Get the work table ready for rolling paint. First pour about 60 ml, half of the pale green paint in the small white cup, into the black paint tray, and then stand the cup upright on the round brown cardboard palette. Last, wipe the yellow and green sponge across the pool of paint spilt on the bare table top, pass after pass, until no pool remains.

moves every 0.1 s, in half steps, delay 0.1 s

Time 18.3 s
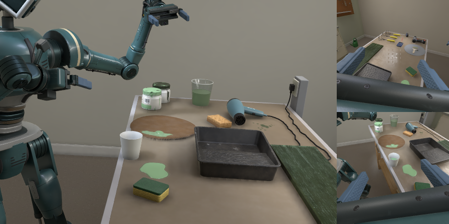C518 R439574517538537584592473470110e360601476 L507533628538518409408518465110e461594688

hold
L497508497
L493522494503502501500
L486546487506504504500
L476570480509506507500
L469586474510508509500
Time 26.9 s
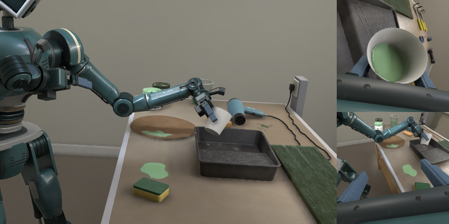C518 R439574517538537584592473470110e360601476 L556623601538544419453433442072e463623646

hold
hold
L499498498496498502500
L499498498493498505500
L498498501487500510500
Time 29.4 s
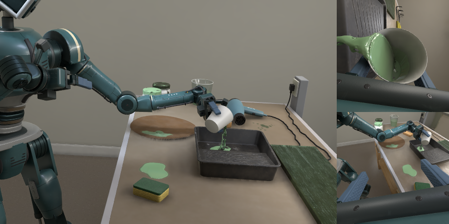C518 R439574517538537584592473470110e360602476 L556620602528520406479406474072e466620643

hold
L500498500498500501500
hold
hold
hold
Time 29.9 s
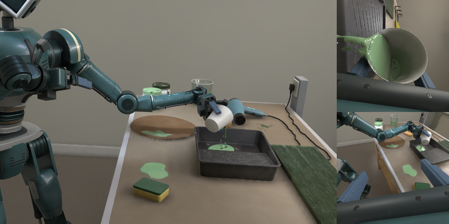C518 R439574517538537584592473470110e360602476 L556620602528518406481405476072e466619643

hold
hold
L500500500504500498500
L500502500507500495500
L497504499512500488500
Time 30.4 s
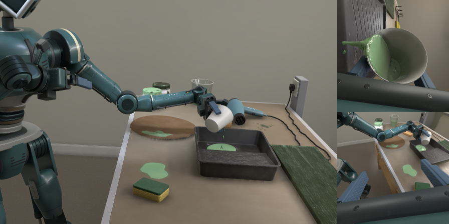C518 R439574517538537584592473470110e360602476 L556620602528519406480406474072e466619643

L497506497519500483500
L497508497524500481500
L497506499527500478500
L497506499529500477500e490508502
L496506502529500477500
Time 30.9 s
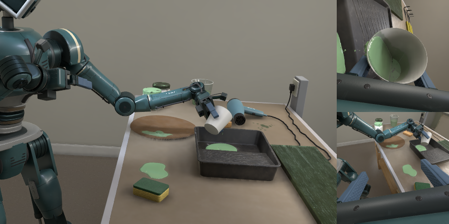C518 R439574517538537584592473470110e360602476 L555622602533534412464418455072e464622645

L492504512527498478500
L486502528528496479500
L476500545528494479500
L466498558528492479500e459532541
L461500567526490480500e453532542
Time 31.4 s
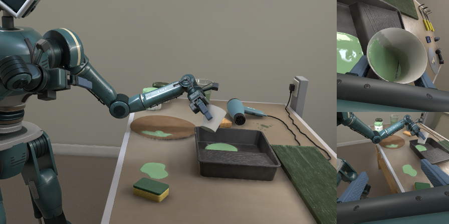C518 R439575517538537584592473470110e360601476 L551623609545549425451443433072e458626651

L460504574527488482500e446528547
L457506579529486481500e440524549
L455508582529486481500e438524548
L453514583528486484500e434522543
L453518583527484486500e431520538
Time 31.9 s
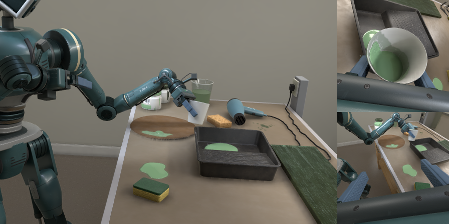C518 R439575517538537585592473470110e360601476 L539624631563557447453474416072e443634663

L454520585526482489500e428518530
L452524586522482491500
L451530584517484493500
L453536579514484496500
L456542571510484498500
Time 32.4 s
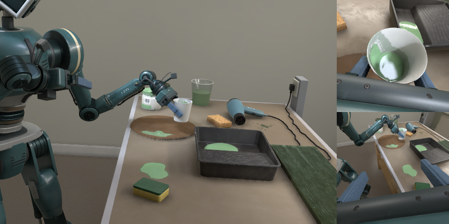C518 R439574517538537585592473470110e360601476 L525631654575559471466496406072e422639672

L461548562506486498500
L472548547502488499500
L483544531500492500500
L490536517e479506485
L496526506500498500500
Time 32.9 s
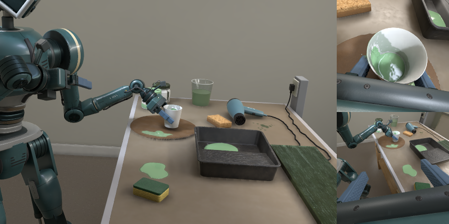C518 R439574517538537584592473470110e360601476 L517644667579559481476500403072e406641671

L500516500
L499506498
hold
L500504500
hold
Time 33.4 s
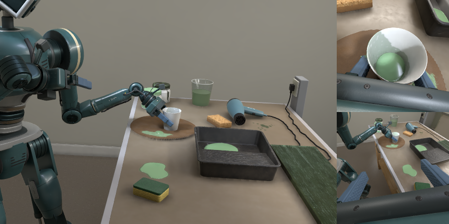C518 R439574517538537584592473470110e360601476 L517646667579559481477500403072e404642669

hold
hold
hold
L500500500500500500500
hold
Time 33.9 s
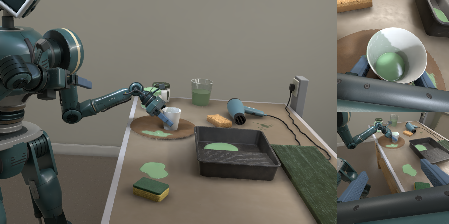C518 R439574517538537584592473470110e360601476 L517646667579558481477500403072e404642669

hold
hold
hold
L500500500500500500539
hold
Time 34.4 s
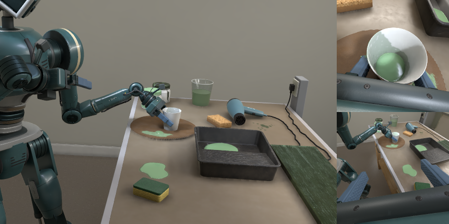C518 R439574517538537584592473470110e360601476 L517646667579558481477500403072e404642669

hold
hold
hold
hold
hold
